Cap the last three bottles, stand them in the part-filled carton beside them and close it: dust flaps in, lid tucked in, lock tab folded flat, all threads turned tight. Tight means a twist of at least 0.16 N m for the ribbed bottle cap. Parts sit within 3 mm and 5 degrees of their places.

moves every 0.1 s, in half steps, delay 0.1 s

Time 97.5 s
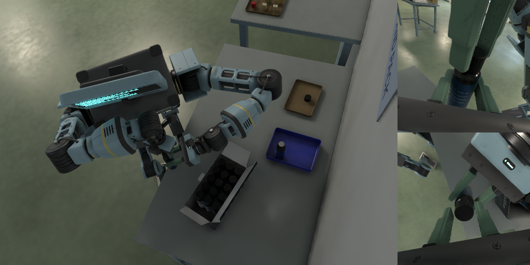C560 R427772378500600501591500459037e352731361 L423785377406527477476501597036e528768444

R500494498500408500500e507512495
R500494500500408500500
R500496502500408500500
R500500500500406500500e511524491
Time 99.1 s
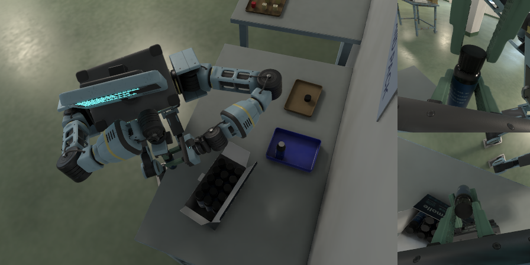C560 R427770378499600500481500598029e357741358 L423785377406527477476500597036e528768444

R500500500500590500500
R500500500500594500500
R500502500500596500500e489474511
R500502500500596502500
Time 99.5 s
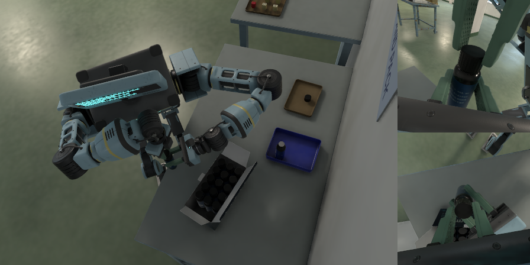C560 R427770378499600501541499591029e355736359 L423785377406526477476501597036e528769444

R500500500500594502500
R500502500498594502500e489470515
R500502500498596502500
R498500500498596502500e495490506
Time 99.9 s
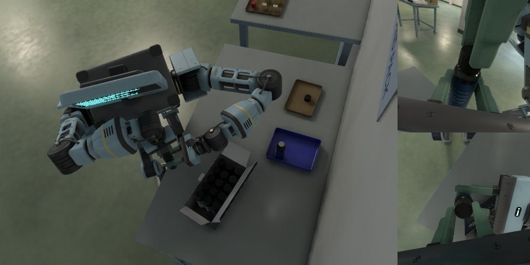C560 R427770378500600502591499541029e353730362 L423785377406526477476501597036e528769444

R498502500498594502500
R498502498500594502500e500500500
R500500500500586502500
R500502500500572504500
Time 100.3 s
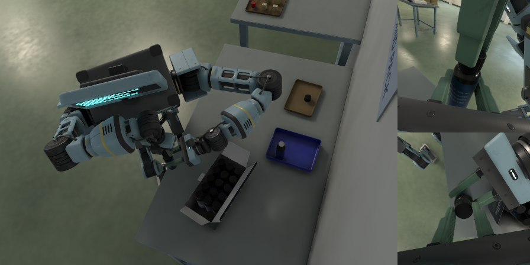C560 R427770378502600501596499470029e351729363 L423785377406526477476500597036e528769444

R500502500500558504500
R500502500500546502500
R498500500500528502500
R498500500
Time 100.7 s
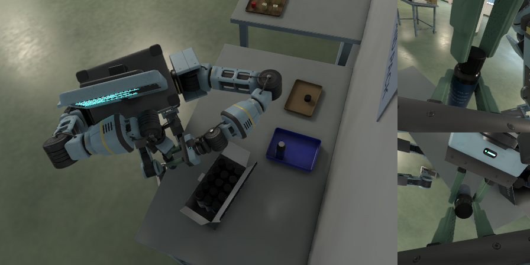C560 R427771378501600500573499431029e351726364 L423785377406526478477500597036e528769444

R500500500502504502497
R500502500502502500500
hold
hold
